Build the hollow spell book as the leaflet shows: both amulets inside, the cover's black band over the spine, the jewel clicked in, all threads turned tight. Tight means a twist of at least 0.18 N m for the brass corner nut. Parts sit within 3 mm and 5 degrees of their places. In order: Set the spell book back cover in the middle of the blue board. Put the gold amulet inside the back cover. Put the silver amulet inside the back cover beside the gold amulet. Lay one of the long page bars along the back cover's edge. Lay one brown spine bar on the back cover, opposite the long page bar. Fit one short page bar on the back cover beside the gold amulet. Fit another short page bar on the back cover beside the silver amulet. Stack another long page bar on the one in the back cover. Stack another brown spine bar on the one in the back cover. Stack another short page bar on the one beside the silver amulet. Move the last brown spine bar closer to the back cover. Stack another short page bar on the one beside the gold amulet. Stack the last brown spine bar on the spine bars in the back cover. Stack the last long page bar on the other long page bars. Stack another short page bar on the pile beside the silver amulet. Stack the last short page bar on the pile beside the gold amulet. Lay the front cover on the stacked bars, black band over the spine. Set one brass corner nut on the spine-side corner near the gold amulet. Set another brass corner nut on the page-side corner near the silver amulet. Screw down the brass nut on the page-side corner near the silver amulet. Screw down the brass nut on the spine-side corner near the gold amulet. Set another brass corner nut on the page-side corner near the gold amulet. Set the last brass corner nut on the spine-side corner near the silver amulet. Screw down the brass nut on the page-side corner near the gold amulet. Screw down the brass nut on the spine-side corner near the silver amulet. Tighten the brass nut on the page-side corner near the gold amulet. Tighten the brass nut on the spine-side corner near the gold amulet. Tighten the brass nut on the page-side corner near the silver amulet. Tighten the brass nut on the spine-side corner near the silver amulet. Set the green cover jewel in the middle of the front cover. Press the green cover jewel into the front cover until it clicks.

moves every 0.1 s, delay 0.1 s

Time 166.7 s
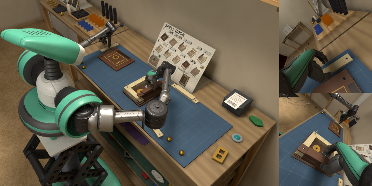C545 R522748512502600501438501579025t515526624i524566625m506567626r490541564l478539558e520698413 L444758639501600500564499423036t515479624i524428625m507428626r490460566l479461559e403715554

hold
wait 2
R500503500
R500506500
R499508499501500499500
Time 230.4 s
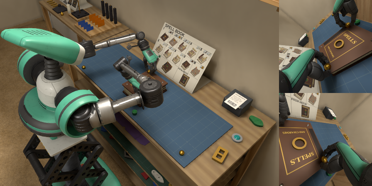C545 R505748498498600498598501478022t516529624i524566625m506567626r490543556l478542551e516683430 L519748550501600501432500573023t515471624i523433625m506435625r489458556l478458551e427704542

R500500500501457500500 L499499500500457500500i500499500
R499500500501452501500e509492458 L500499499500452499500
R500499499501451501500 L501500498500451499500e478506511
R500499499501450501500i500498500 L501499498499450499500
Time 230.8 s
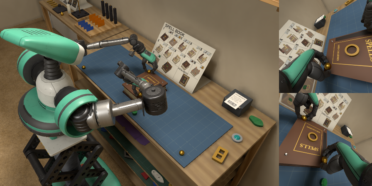C545 R505748499499600497595501531023t516529624i524566625m506568626r490543556l478542551e519680417 L519748551499600502404499528025t515472624i524432625m506433625r489458556l478458551e414709550

R500500499501449501500e502504455 L500500498499448500500t500501500i500501500r501502503l500500503
R500500500501449501500t500499500 L501498500500449500500r500502506l501502505
R500500500502451501500e498499468 L501499500500451499500r500501504l501503506
R500500499502455501500 L500499500500454500500r500500502l501502504
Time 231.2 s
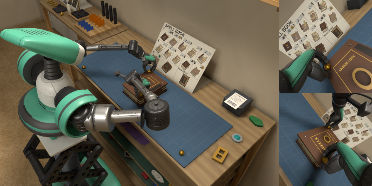C545 R505748498501600497549502587023t516529624i524565625m506568626r490543556l478542551e520681399 L519748550499600500410499456025t515473624i523432625m506433625r490459559l478459554e413710551

R501498500502459501500t500499500i500501500r500499502l501498502 L500499500501458500500r500500502l501501503
R501499501501461501500i500502500r500498506l500499503 L500500500501460501500l500500502
R501499501501461501500t500499500l500499502 L500500500500460501500r500500502l500500501e531492477
R500499501501460500500l501498503e503525507 L500499500500460501500r500500502
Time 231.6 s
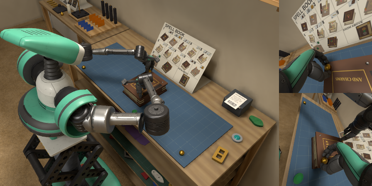C545 R505748498502600499481502598025t515527624i524566625m506568626r490541560l478541554e520681393 L519748550500600500461500408026t515474624i523433625m506433625r490460563l478461558e423710543

R500499501501463500500t500501500i500499500m501498499r500500505l501498506 L500499500500464501500i500505500m501504500r500500503l501500501
R500500500501472501500t500505499i499498500m500497499r500500504l501499505 L500500499500472501500t501495499i500502500m501501500r500500502
R500500500501485501500t500510498i499496499m500495498r500501500l500501501 L499500499500486500500t501491498i500503499m500502499r500500499l501500499
R499500501500502500500t500512497i499495499m500495498r500500497l501500497 L499500500500502500500t501488497i500503498m500502498r500500497l500500497
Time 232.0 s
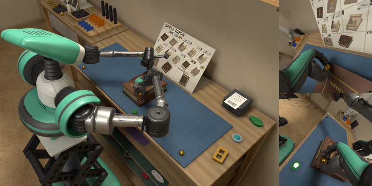C545 R505748498501600501439500579023t516527624i524565625m506565625r490540565l479539559e521689397 L519748550499600500506500400023t515473624i523435625m507435625r490460565l479461559e435706533

R499500501499518499500r500500497l501500497 L499500501500518501500l501500497
R499499500499532499500m500495499r500500497l501501498 L499499501500531501500i499504499m500504499r500500497l501500497
R499499500500539499500t501507498m500496499r500500497l501501498 L499499500500539500500t500491498r500500497e469504530
R499499500500541500500t502506499i500498499l500500498 L499499500499542500500l500500498
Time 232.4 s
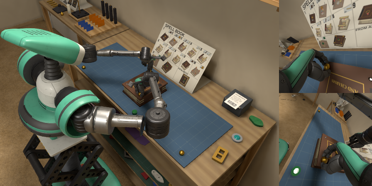C545 R505748498502600499467502594019t515531623i523563625m506565625r490541561l479540555e520688395 L519748550499600500475500403020t516470624i524436625m506435624r490460562l479461556e430708537

R500499500500541500500t502507499i500497499m500495498r500501497l500500498 L499500500499541500500r500499497l500500498
R500500500500542500500t502508498i499496499m500494498l500500498 L499500500500542500500t499491498i500505499l500500498
R500500500499545499500r500501497l500501498 L499499500500546500500e473500519
R500500500499549499500 L499499500499549500500m500504499r500499498l500499498
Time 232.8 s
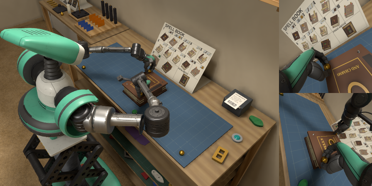C545 R505748498501600498527501596019t516531624i524564625m507566625r490542558l479540553e520684393 L519748550499600501424500435019t516470624i524436625m506435624r490459558l479461553e418709548

R500499500499550499500r500501498l500501499 L500500500499550500500
R500499499500550499500l500501499 L500500500499550500500
R501500499500550500500 L500499500500551499500t498491498r499499499l500499499
R500499499499550500500e494502547 L500499500500551499500
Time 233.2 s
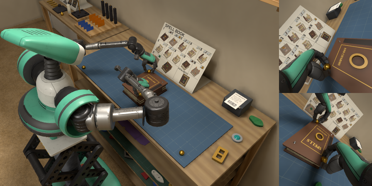C545 R505748499500600498579501562019t516531624i523564625m507566625r490542556l478541551e521685407 L519748550498600501400498493019t516470624i524436625m506435625r490458557l479460552e412709552

R500499499498549499500t501505499m499494498r500501499 L500499501499549500500
R499499499499547499500t500503499i500497499m499496498e489498542 L500499501499547500500t498493498i499504499l500499500
R499500499499538499500t500502500i500499500m500498500e489489533 L500499500499539499500t499497499i499502499m500502499
R499499499499526499500t499500500i500501500m501501500r500499500e491485522 L500499499500527499500t500501500i500501500m500499500l500501500
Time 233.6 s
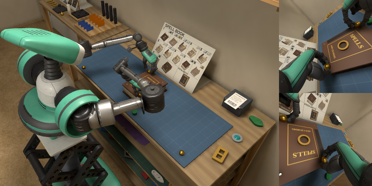C545 R505748499498600498599501487019t517530624i524564625m506565625r490543556l478542551e518686425 L519748550500600501425499566019t516469624i524436625m506435625r490458556l478458551e421707546

R500498500500514500500t500499500m501502500 L500499499500515500500t500501500i500499500l500501500
R500499500i500501500m500502500 Lt500502500i500498500m500498500
hold
hold
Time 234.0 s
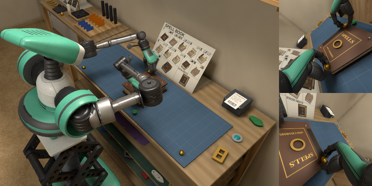C545 R504748498498600498595501470023t516529624i524566625m507567625r490542556l478542551e515682431 L519748550501600501438500579022t516471624i524434625m506434625r489458556l478459551e430702539

R500499500500492500500e500488496 L500499500500492500500m500501500
R500499500500483500500e500480492 L500499500500483500500m500501500r500500502l501500501
R500499500500470500500 L499500500500470499500t499501500l501501502
R499500500500459500500 L499500500501459499500
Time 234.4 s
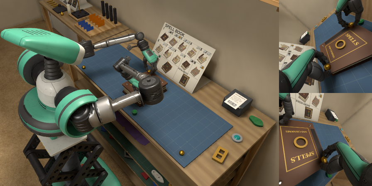C545 R505748499499600498599501487024t516528624i524566626m507567625r490542556l478542551e515678430 L519748550500600501426499567024t516472624i524433625m506434625r490458557l478459552e426705543

R500500499500453500500 L499500499500453500500r500500502
R500499499501451500500 L500499498500451500500r500501501l500500501e477508512
R500500499501450501500 L501500498500450499500i500501500r500501501
R500500499500449501500 L501500499500449499500
